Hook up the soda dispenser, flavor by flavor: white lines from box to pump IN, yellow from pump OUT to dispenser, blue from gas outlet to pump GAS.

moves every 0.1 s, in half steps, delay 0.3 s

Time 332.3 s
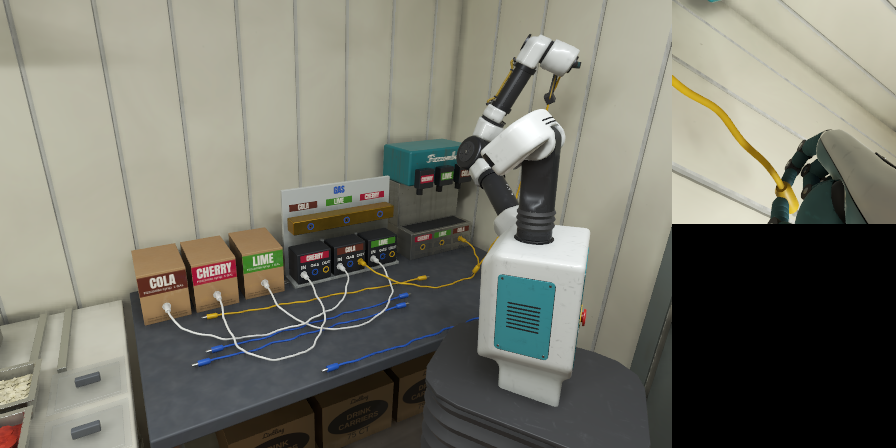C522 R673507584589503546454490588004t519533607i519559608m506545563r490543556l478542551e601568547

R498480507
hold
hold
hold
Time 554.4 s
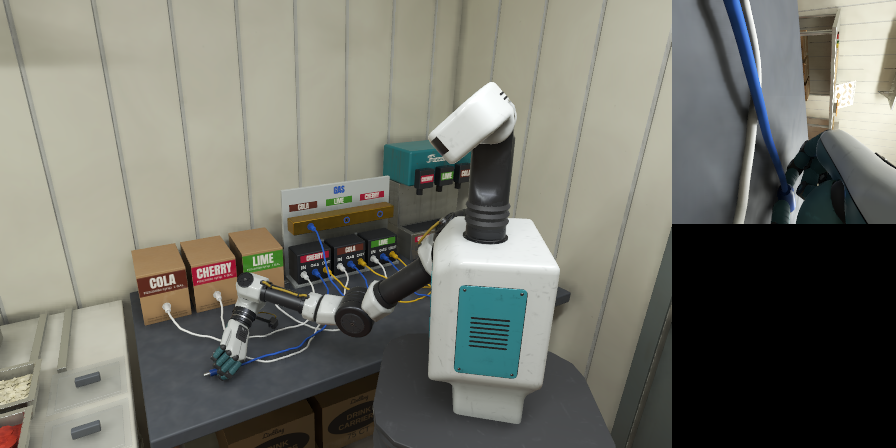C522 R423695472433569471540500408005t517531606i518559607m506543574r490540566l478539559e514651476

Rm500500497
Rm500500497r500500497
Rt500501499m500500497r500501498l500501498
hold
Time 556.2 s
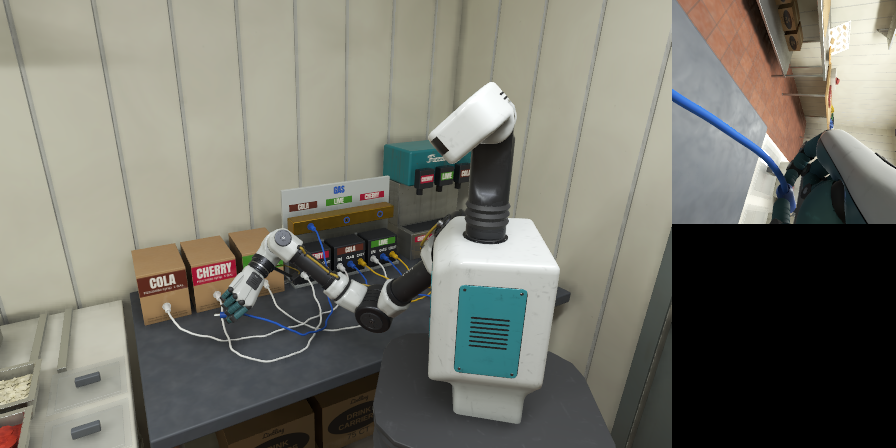C522 R431657485428570496506500400005t518533606i518559608m507545563r490543556l478542551e528655488

R524420564499540498500
R524422564499540498500
R524420564499538498500
R524424562499536498500
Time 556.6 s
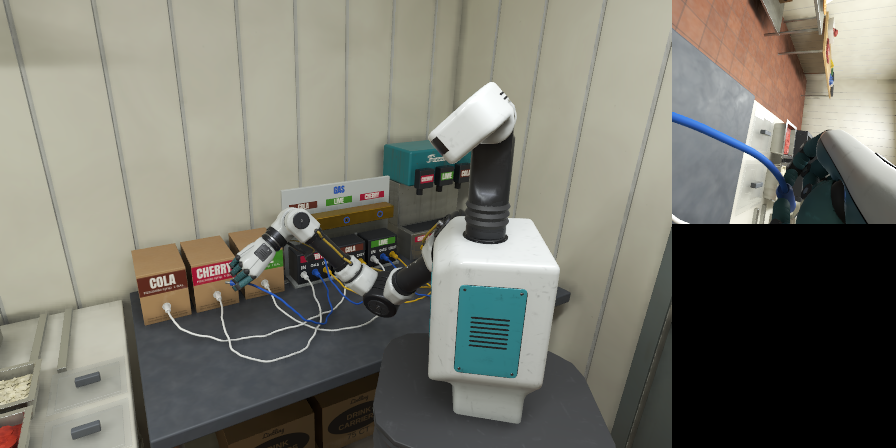C522 R436642498431571514479500402005t518533606i518559608m507545562r490543556l478542550e534650500

R523428558501536497500
R517442547501530497500
R512458532501520497500
R507476517500510500500
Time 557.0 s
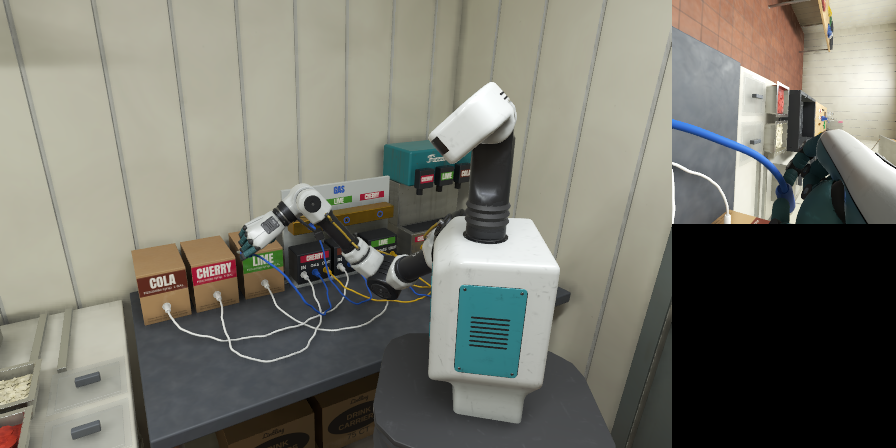C522 R440627512438572531455499411005t518533606i519559608m507545562r490543555l478542550e537643509

R503488503500504500500
hold
hold
hold
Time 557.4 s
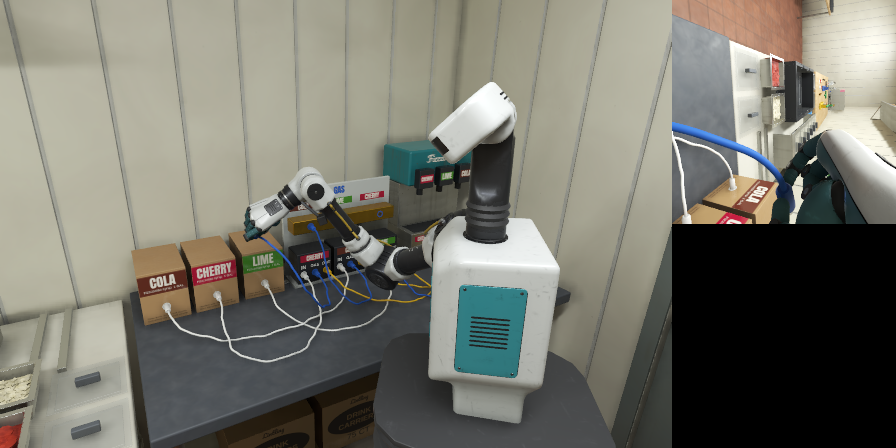C522 R443619520444573540442500419005t518533606i519559608m507545562r490543555l478542550e536638512

hold
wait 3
B499499499
B497496496
R503496497 B493491492
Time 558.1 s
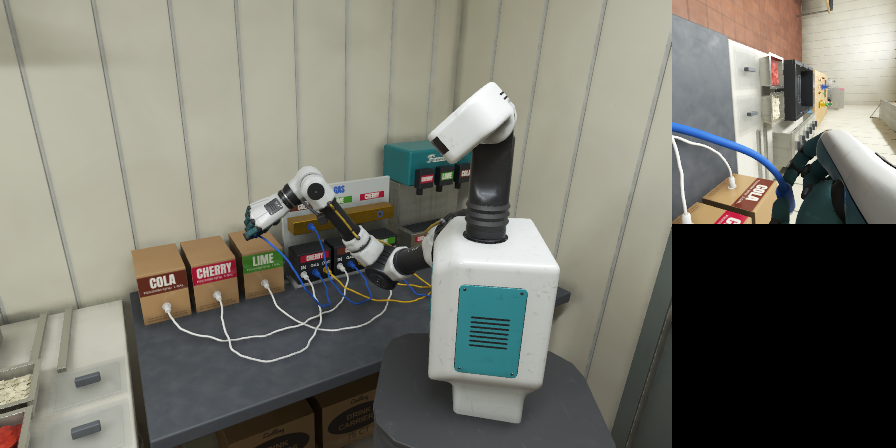C522 R443618520444573540441500419005t518533606i519559608m507545562r490543555l478542550e536638512

B490486487
B486481483
B483477479
B480473476
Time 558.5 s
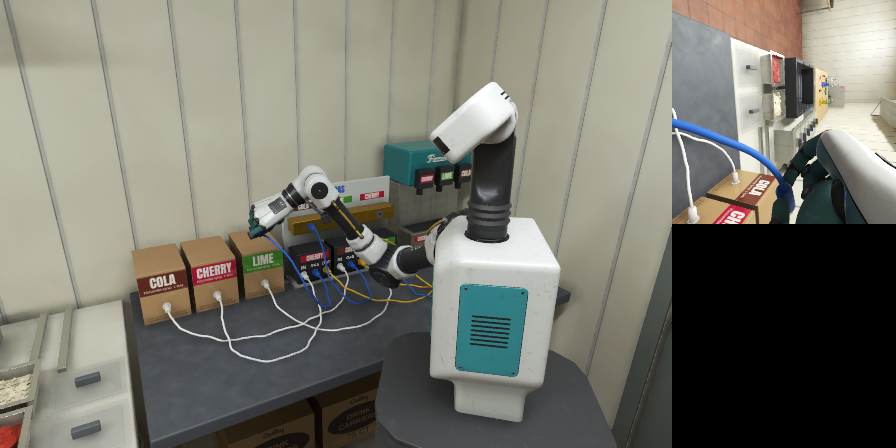C522 R447619524445573541440500420005t518533606i519559608m507545562r490543555l478542550e539638514

B478471473
B476467470
B474465468
B473465467
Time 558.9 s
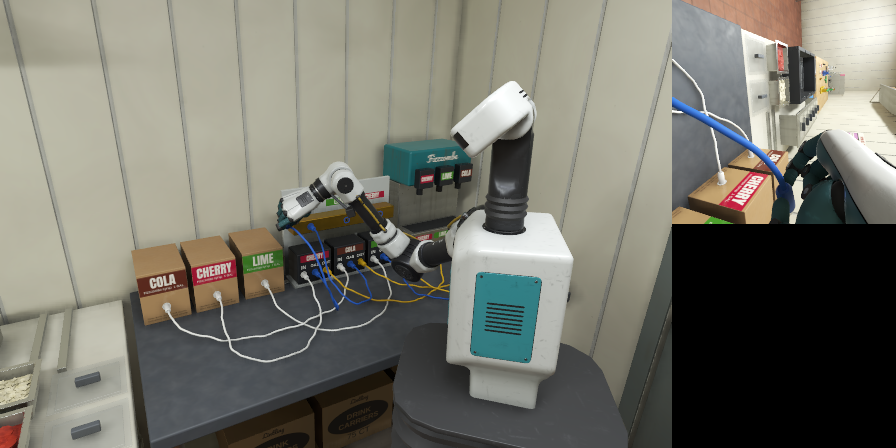C522 R466619540448573545435500424005t518533606i519559608m507545562r490543555l478542550e555638523

B472465466
B472463465
B473464467
B473465467
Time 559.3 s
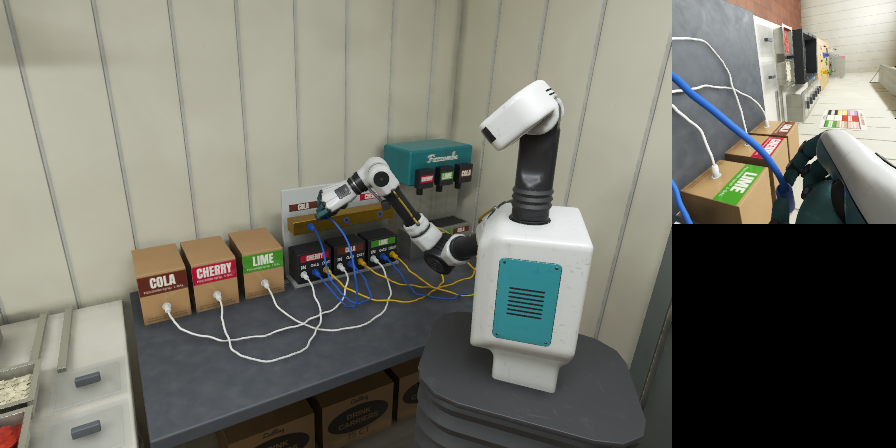C522 R494619561453573550428500431005t518533606i519559608m507545562r490543555l478542550e580638535

B475468469
B477470472
B480473475
B483476478
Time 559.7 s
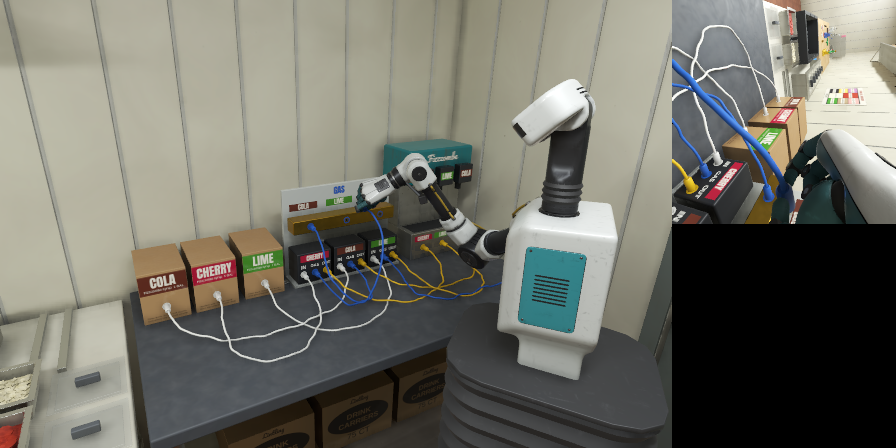C522 R526619579458573554421500439005t518533606i519559608m507545562r490543555l478542550e608638544

Rt499507497m500500501l500499501 B485480481
B489484486
B492489490
B496494495
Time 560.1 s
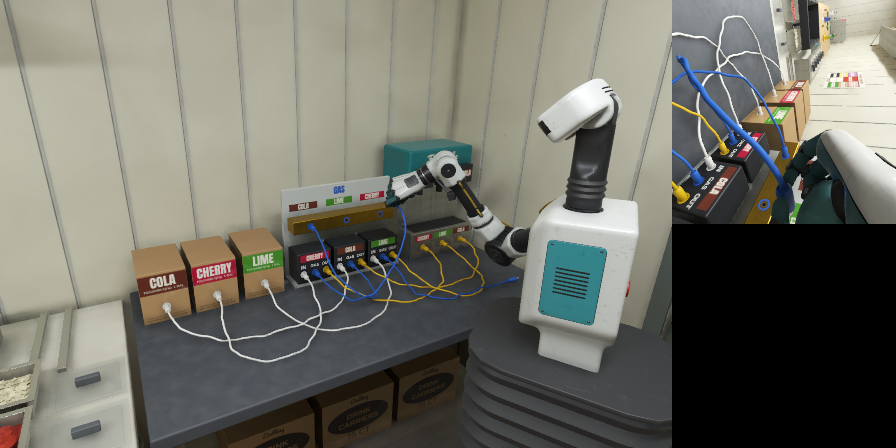C522 R549618589462573557417500444005t518533606i519559608m507545562r490543555l478542550e630638549

hold
hold
hold
hold
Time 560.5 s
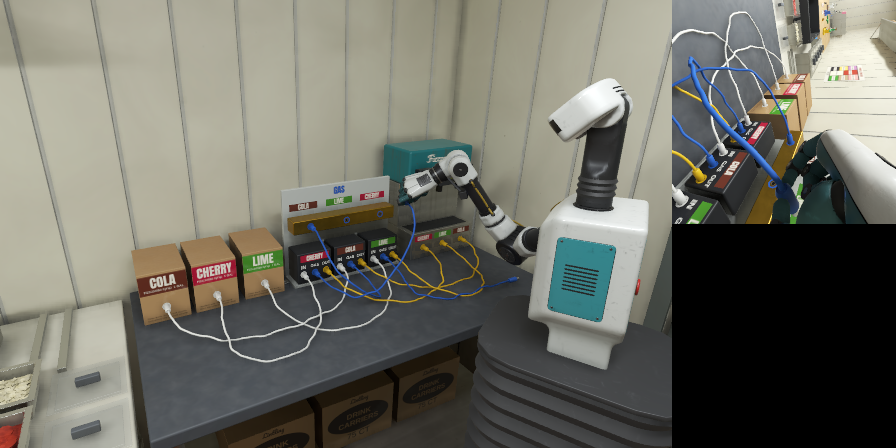C522 R558618593463573558416500447005t517533607i519559608m507545563r490543555l478542551e640638551

hold
hold
hold
hold
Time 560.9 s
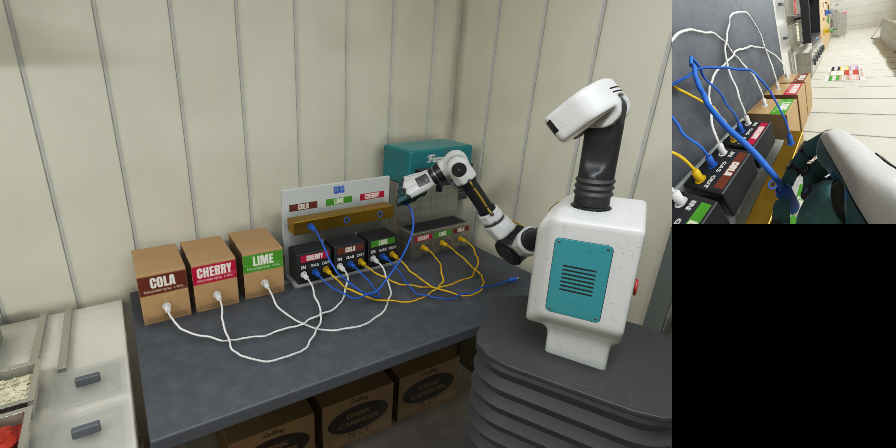C522 R557619593463573558415500447005t517533607i519559608m507545563r490543556l478542551e640638551

hold
hold
R495508512
R490522528499502498500
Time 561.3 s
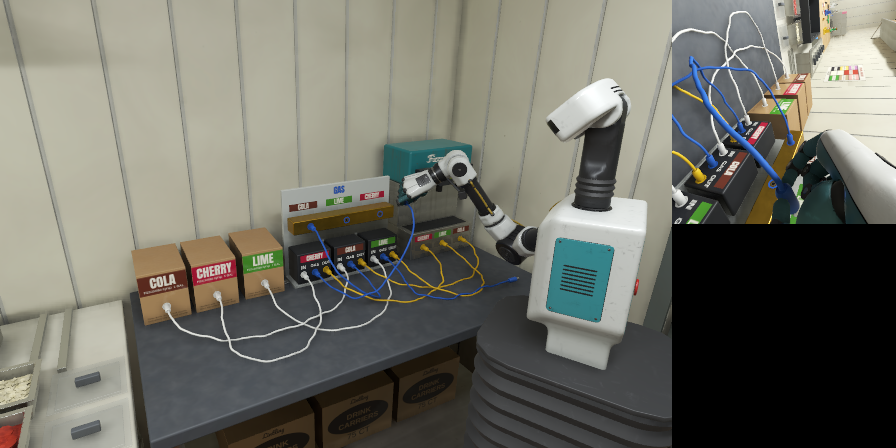C522 R557619593463573558415500447005t517533607i519559608m507545563r490543555l478542551e640638551

R482538548497504499500
R476550562497506499500
R474556571497508499500
R475558573497508497500t501509496i502489494
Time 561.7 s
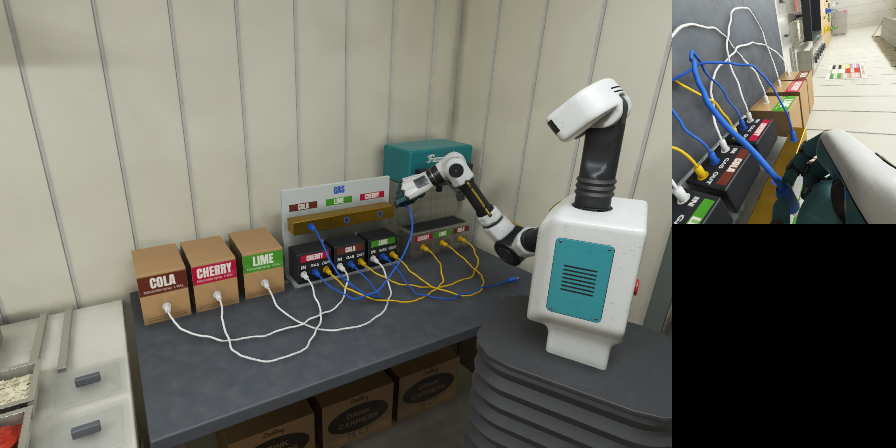C522 R556622597464573558415500447005t517533607i519559608m507545563r490543555l478542551e639639551

R476556569497508497500t501511495i502488492
R478552562497506499500t501512494i502486491
R482540550t501514493i502485490
R489526537t502516491i503484489
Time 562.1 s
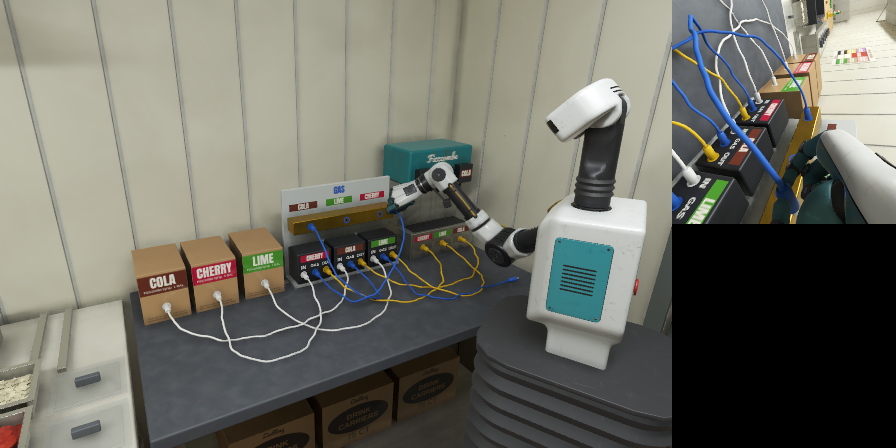C522 R551634612468575557413500451005t518533607i519559608m507545563r490543556l478542551e631639549

R493512519t502516491i500484488
Rt502512494i500487491m500500499
Rt501508496i501491494l501501499
Rt500507496i502491495
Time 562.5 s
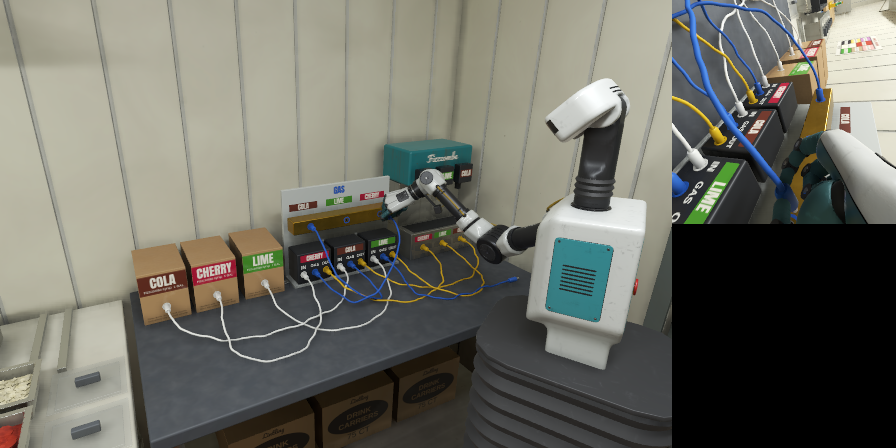C522 R548642621469576557412500453004t517533607i520559608m507545563r490543556l478542551e625637549

Rl501500500
hold
R501496497
R504494499
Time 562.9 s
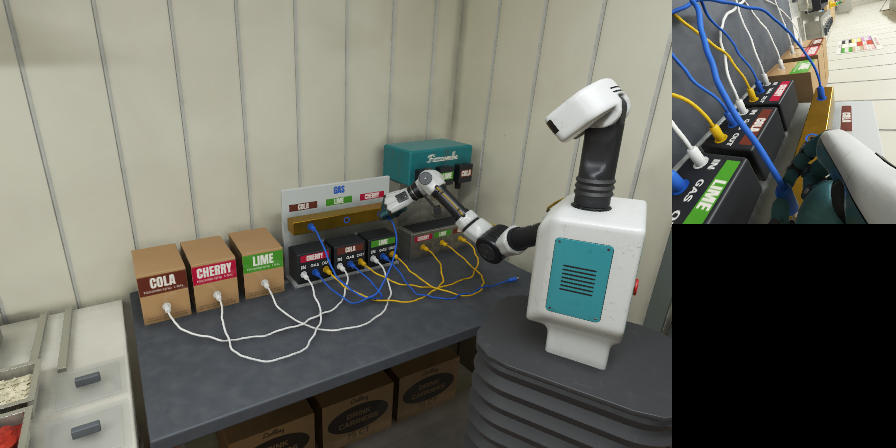C522 R547642622469576557412500453005t518533607i518559608m507545562r490543555l478542550e624636549

hold
hold
hold
R499496498
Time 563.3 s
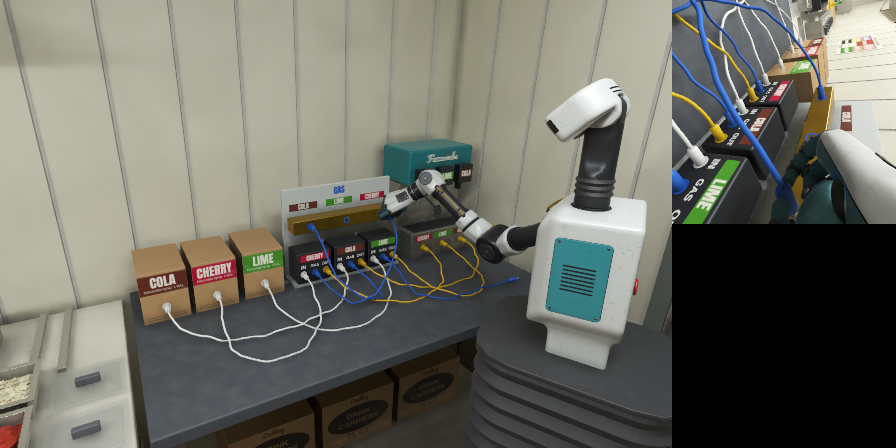C522 R548642622469576557412500453005t518533607i519559608m507545562r490543555l478542551e624636549

R498498501499500498500
R497500503497498497500
R495500506494498495500
R495502506492498496500
R495502506492498496500
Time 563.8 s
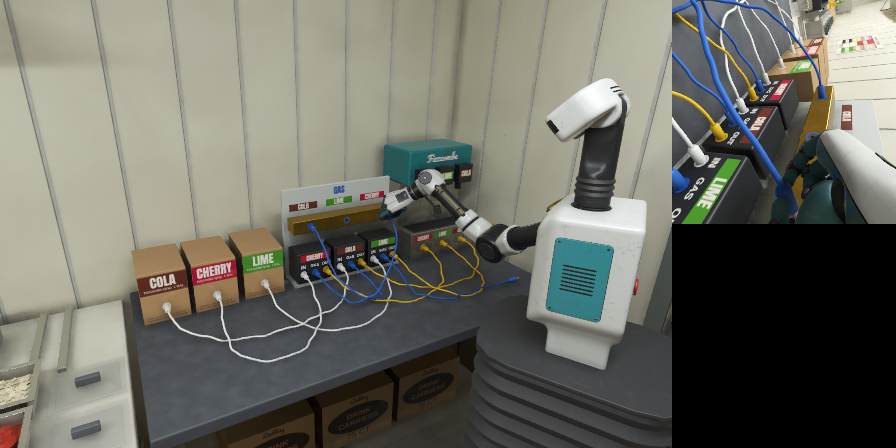C522 R547642622470576557412500453005t518533607i519559608m507545562r490543555l478542551e624636549

R498502507494496495500
R496500508494496495500
R495500506495498497500
R495498506
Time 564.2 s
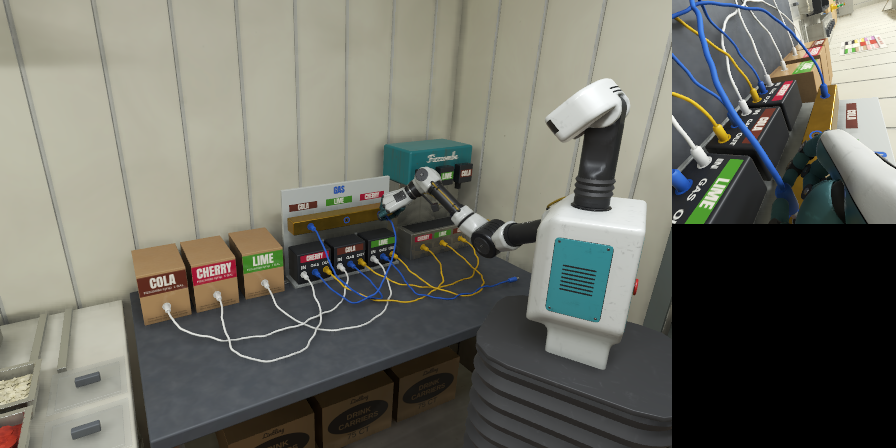C522 R546643624471580553413500452005t518533607i519559608m507545562r490543555l478542551e620632550

R497496505
R497496505
R497494505
R495492506
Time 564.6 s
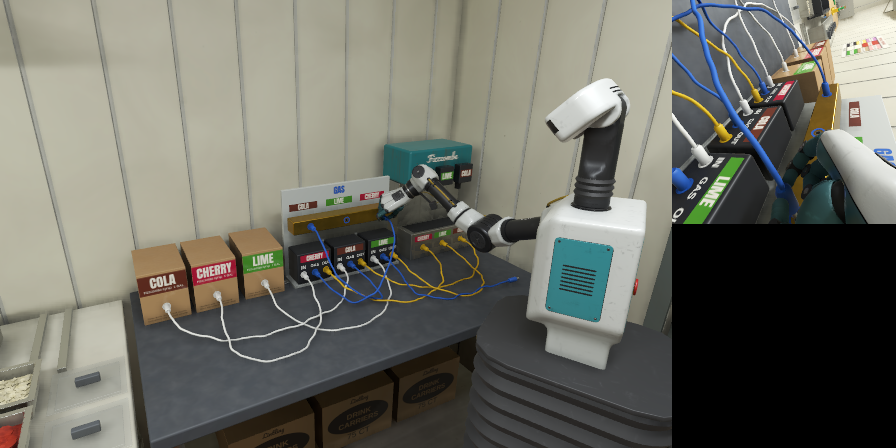C522 R546644626471582550413500450005t518533607i519559608m507545562r490543555l478542551e617628551

R496488508500500500500t499509495i502490494m500500501
R501498497t498511494i502488493
R503498495t498513494i502487493
hold
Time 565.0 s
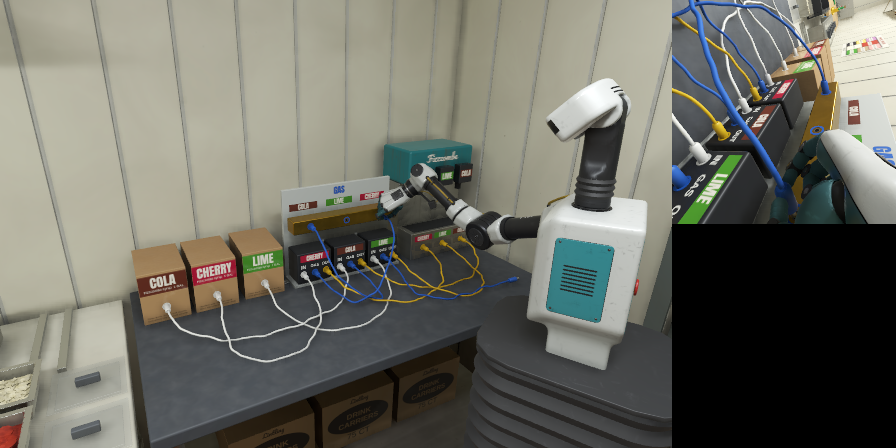C522 R545644627471582550413500450005t520533607i519559608m507545562r490543555l478542551e615626552

Ri503487492
hold
hold
Rt501511494i500488492
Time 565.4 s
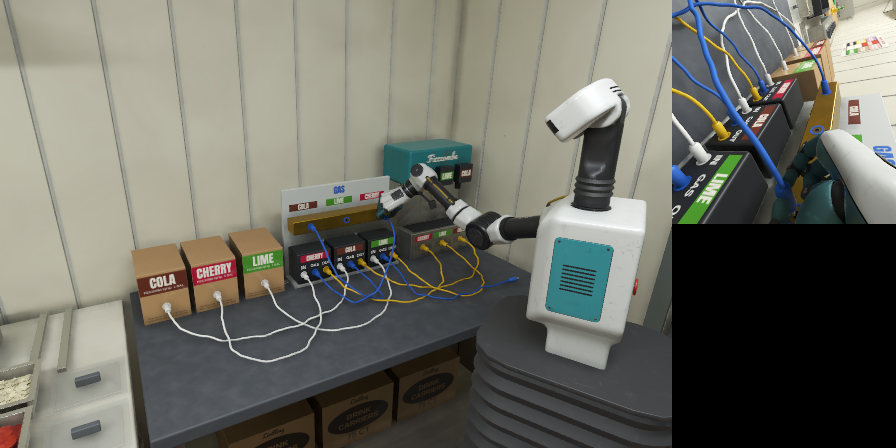C522 R545644627471582550413500450005t518533607i518559608m507545563r490543555l478542551e616626552

Rt501507497i498492495m500500499
R504494492i499491495
R514494477t502508496
R520494464t501507496i502491495
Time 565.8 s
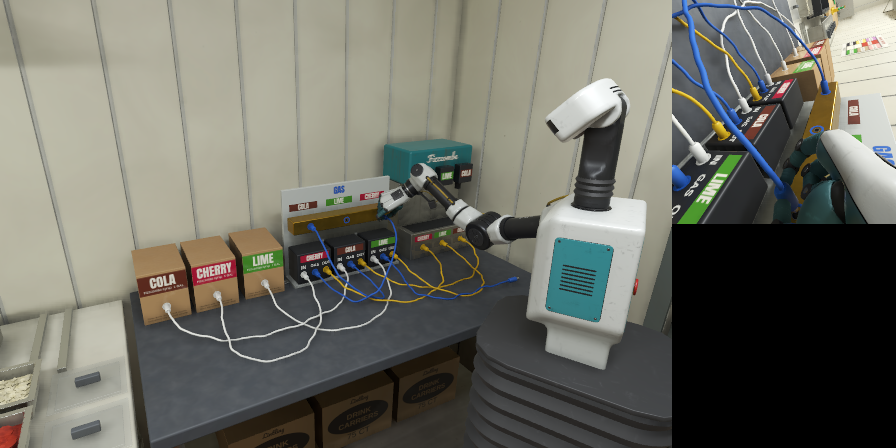C522 R545644627471582550413500450004t517533607i520559608m507545563r490543555l478542551e616626552

R516494470
Rt500509496i502490495m500500501
Rt500507496i502491495
hold
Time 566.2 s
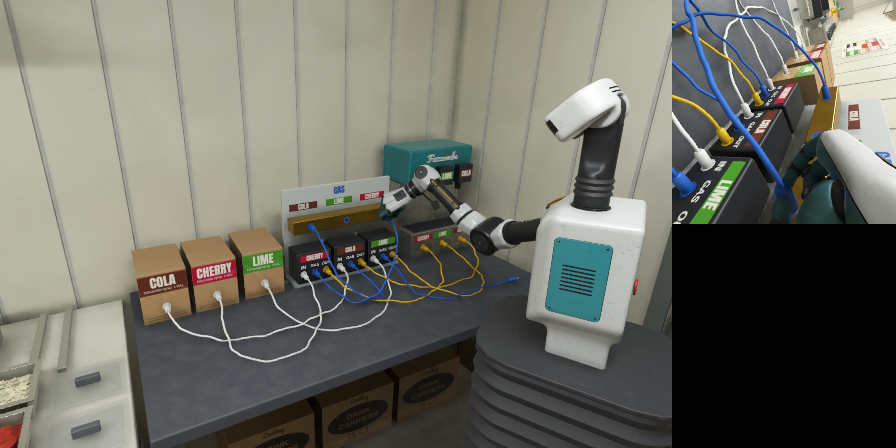C522 R548643623471582550413500450005t518533607i518559608m507545562r490543555l478542551e619631551

hold
hold
R501496497
R499496503
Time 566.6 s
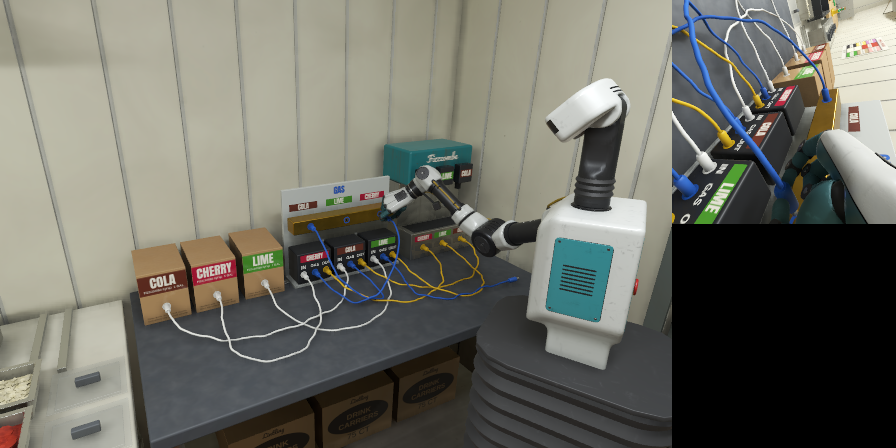C522 R548643622471582550413500450005t518533607i519559608m507545563r490543555l478542551e620632551

R497498505
R496498508500498500500
R496498508
R496496508
R495496506
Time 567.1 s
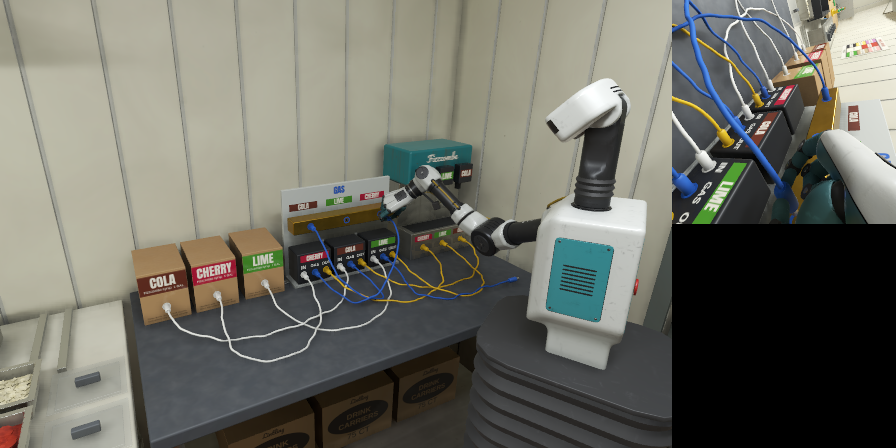C522 R547644623471582550413500450005t518533607i519559608m507545563r490543555l478542551e620631551

R496496508
R496496508
R497498505502500499500
R495496506
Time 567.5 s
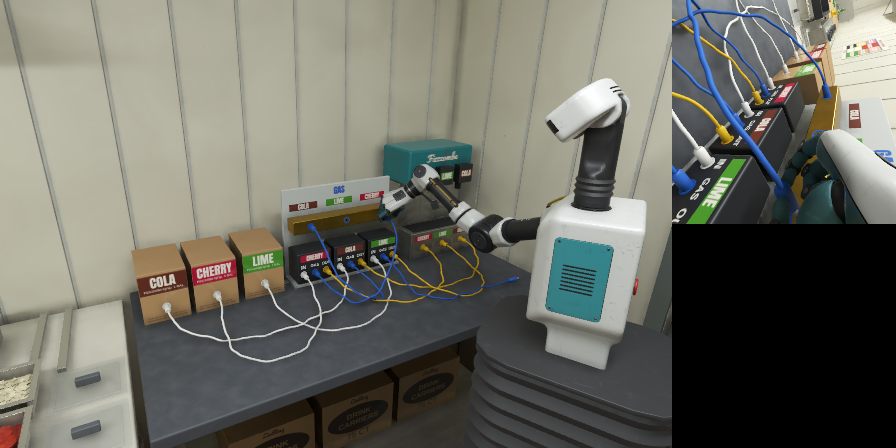C522 R546644625471582549414500450005t518533607i519559608m507545563r490543555l478542551e618629552

R495494506
R495494504
R495494504
R493492504
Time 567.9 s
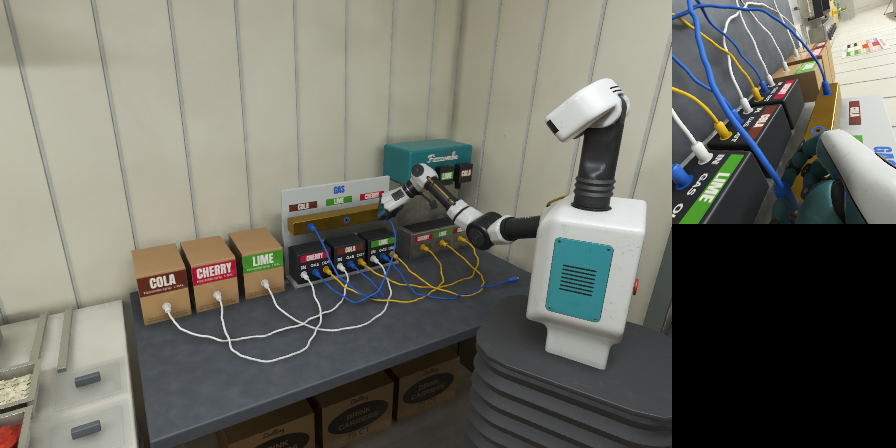C522 R546644627471582550414500450005t518533607i519559608m507545563r490543555l478542551e616626552

R494492506t500509496
R494494508t500511495i501489494
R494496508t499513493i501488493
R495496506t500514492i502486492
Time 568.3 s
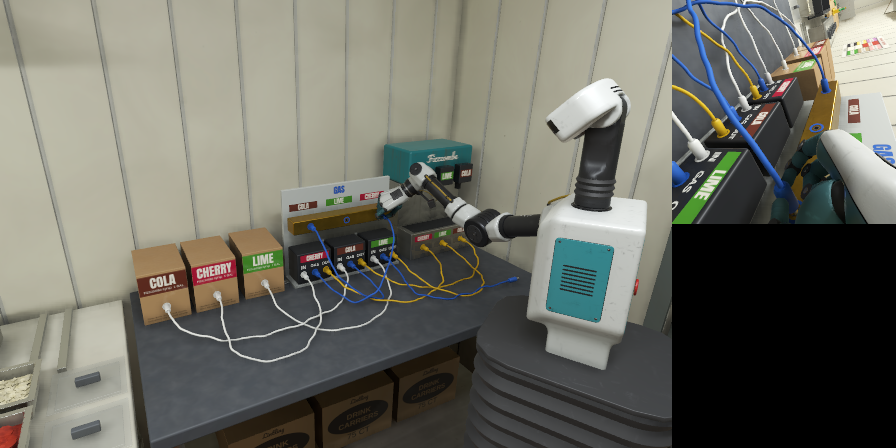C522 R544644628471582550414500450005t519533607i520559608m507545563r490543555l478542551e614624552

R501496497t500516491i503485491
hold
R503496497t499516491
hold
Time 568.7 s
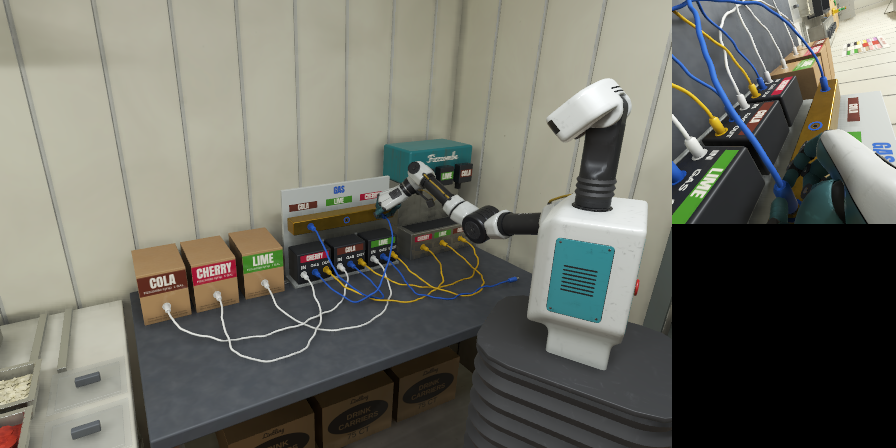C522 R544644629471582550414500449005t520533607i518559608m507545563r490543555l478542551e612621553

hold
R501496497
Rt499517490i503484490
R501496497503500501500
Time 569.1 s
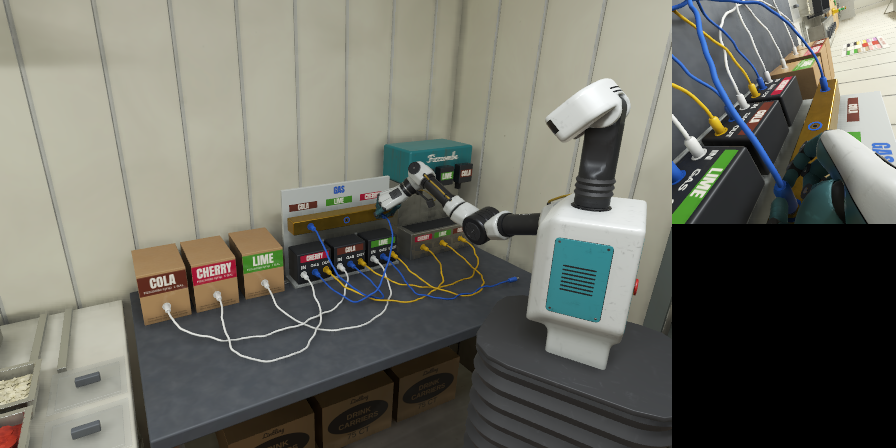C522 R544643629471582550414500450005t520533607i518559608m507545563r490543555l478542551e613623552

R499496503511500507500
R496496508523500512500
R495494512533500517500
R492494515533502517500
R491494518523502512500
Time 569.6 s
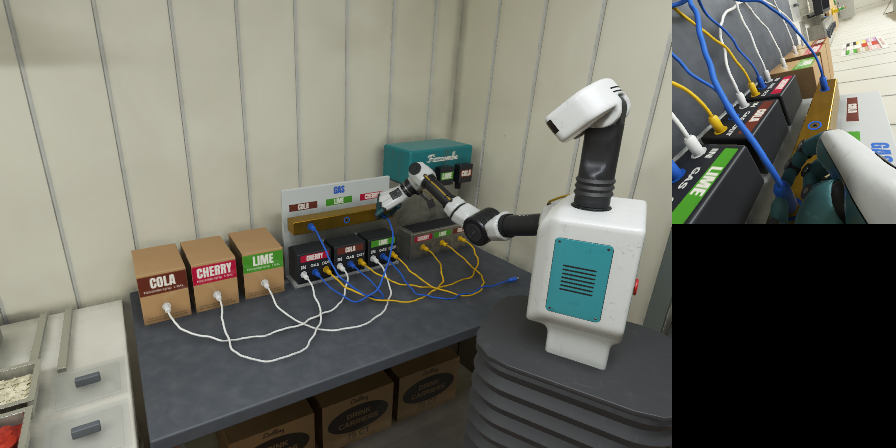C522 R544644630470580552414500450004t520533606i520559608m507545563r490543555l478542551e614624552

R492494519513500507500
R493496517
hold
hold
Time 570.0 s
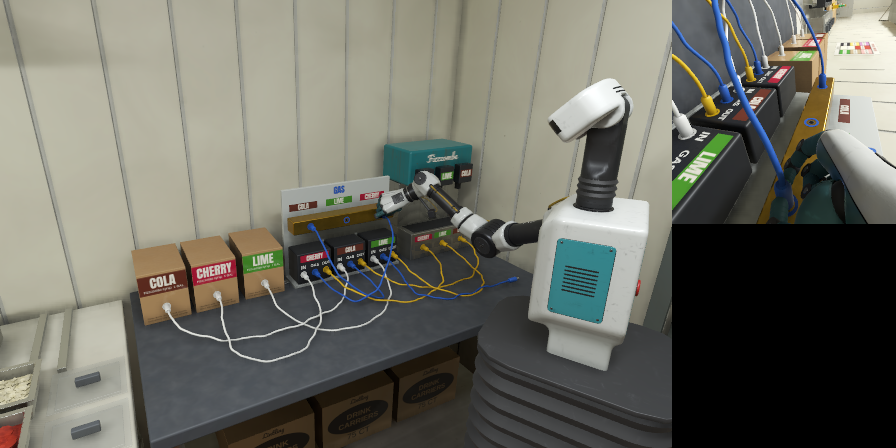C522 R543643631463566566413501450004t520533606i520559608m507545563r490543555l478542551e620633550

R497496503
R501496497t500513494i501487493
R501496496t500504498i500495498
Rt500499500i499501500
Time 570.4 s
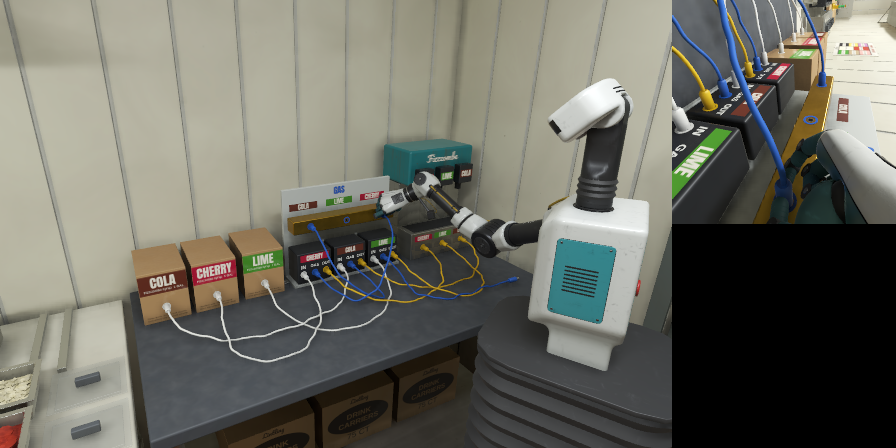C522 R543643632462564566413501450004t520533606i520559608m507545563r490543555l478542551e620632550

Rt500496500i497503500
Rt500494500i499505500
hold
Rt499499500i499504500m500499502r500499502l500499501
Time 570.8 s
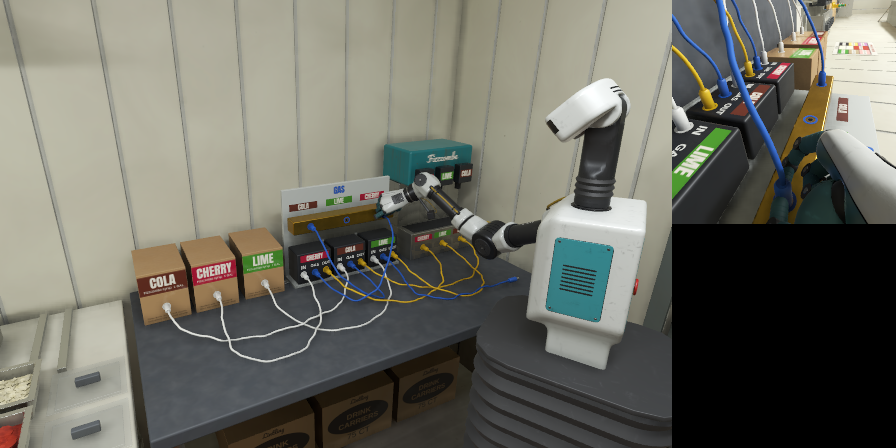C522 R543643632462564567413501450005t520533606i521559608m507545563r490543555l478542551e621633550

Ri498502500m500499506r500498504l500498504
R503492495t498501501r500497505l500499503
R507478487t498500500m500500506r500499506l501499505
R516460478i499500500m500500506
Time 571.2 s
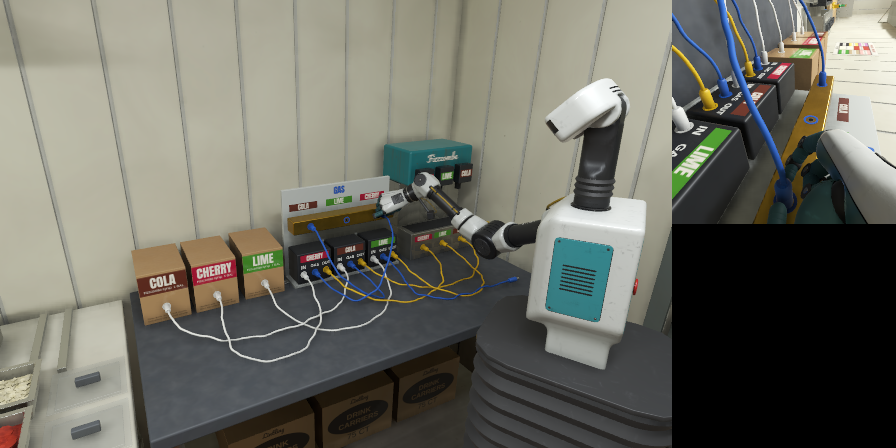C522 R543643632462564567413501450013t520527606i520564608m507545563r490543556l478542551e620633550

R542448466r500500502l500500503
R570448457r500500502l500500502
R589462455r500500502
R594476458r500500502
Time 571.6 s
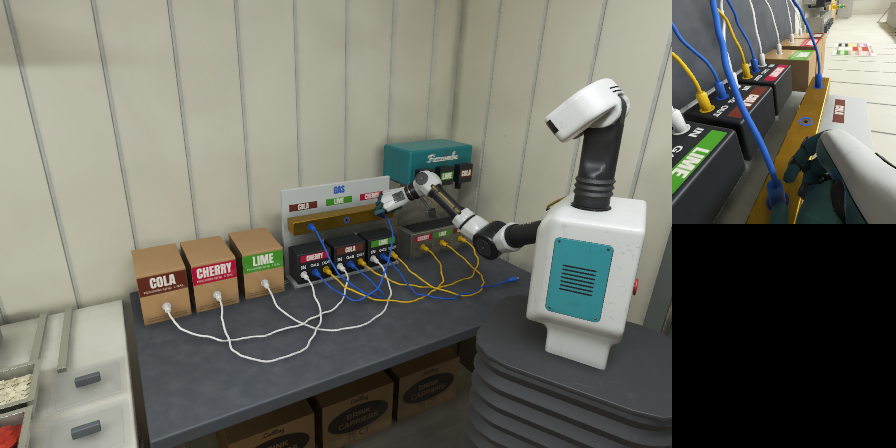C522 R544639631462564567413501450012t518528606i518565608m507544571r490541562l478540556e622634550

R575488466r500500502l501500501
R555492474
R526494483
Rl500499501
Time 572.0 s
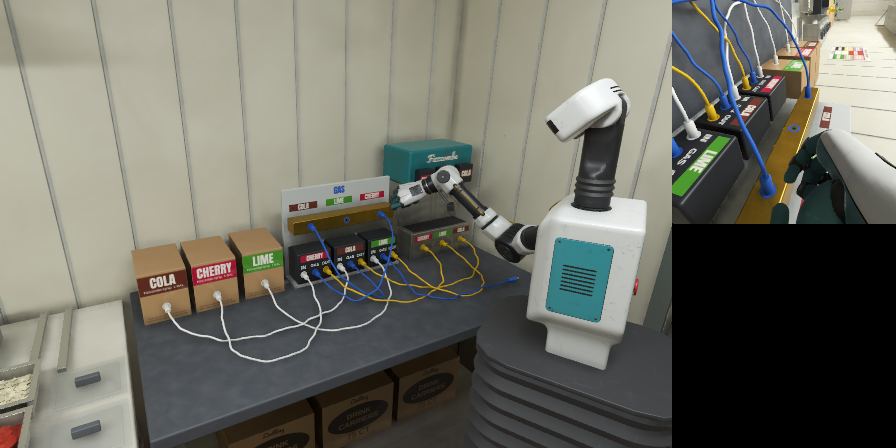C522 R559632623463564567413501450012t517528606i518565608m507544574r490541565l478540558e643637552

hold
hold
R501496497
R503498497
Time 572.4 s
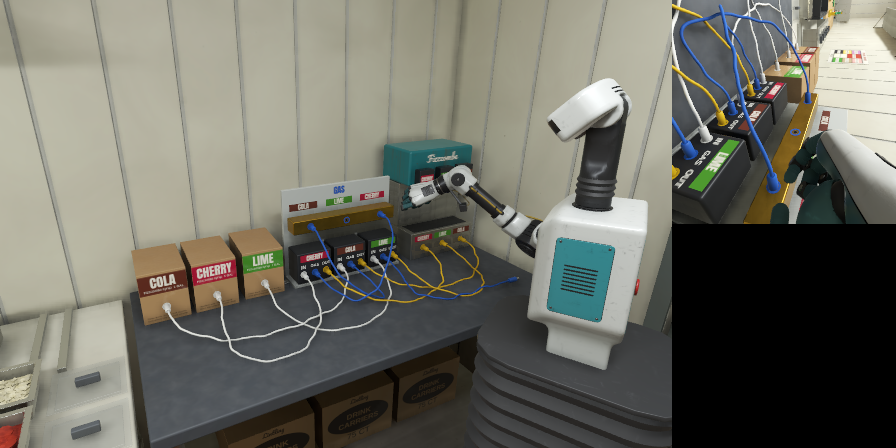C522 R566631619462564567413501450012t517528606i518565608m507544574r490541566l479539559e656634553

Re505492496
Re504488492
R499496498e503480489
Re504478486
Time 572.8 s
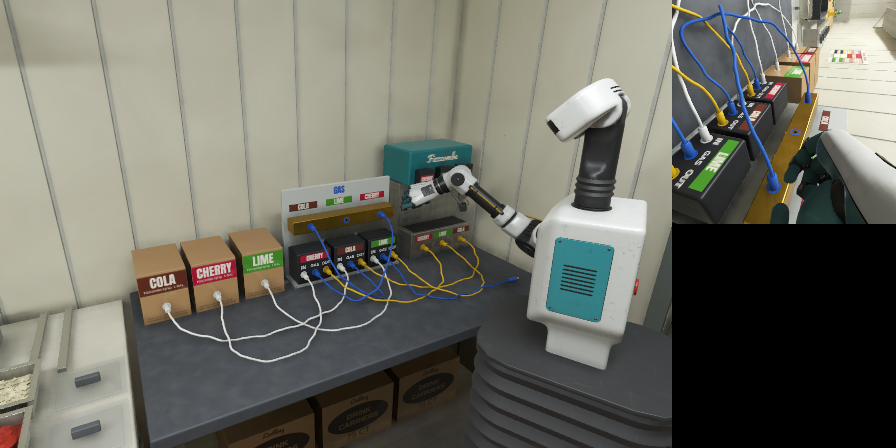C522 R566632619462564567413501450012t517528606i518565608m507544574r490541566l479539560e656634553

Re504474486
Re505476488
R501498496e503480489
Re504484492
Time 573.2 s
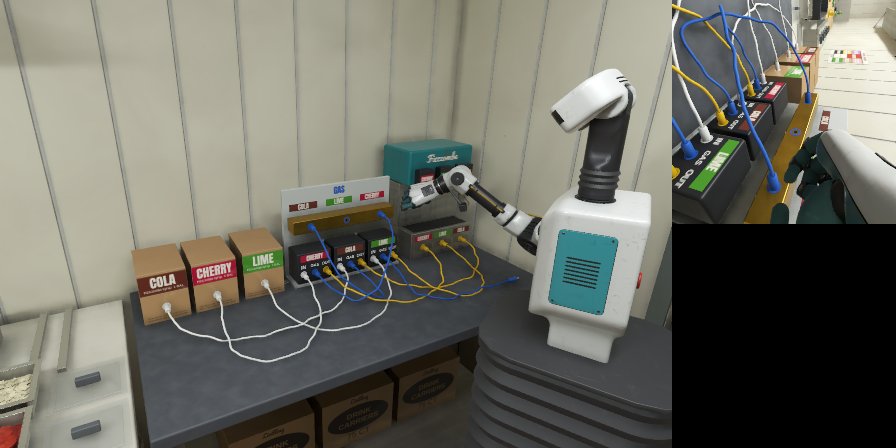C522 R566631620462564567413501450012t517528606i518565608m507544574r490541566l479539560e656631552

hold
hold
hold
hold
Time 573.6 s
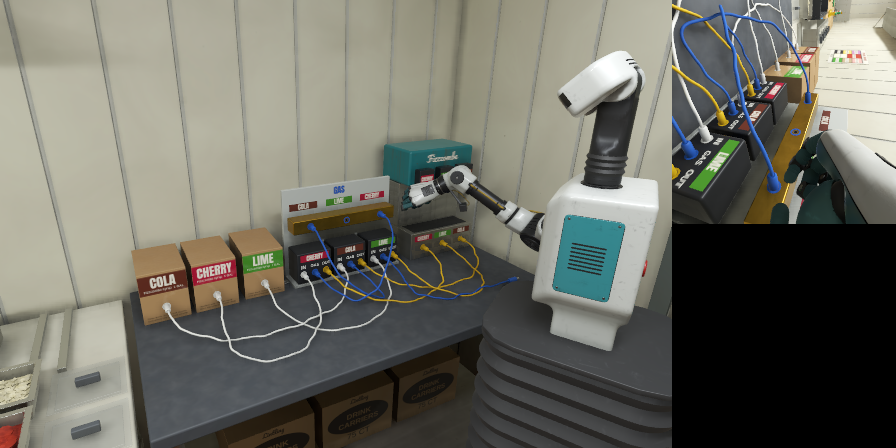C522 R566632619462564567413501450012t517528606i518565608m507544574r490541566l479539560e657627549

hold
hold
R517502495496508495500
R536512493493516490500
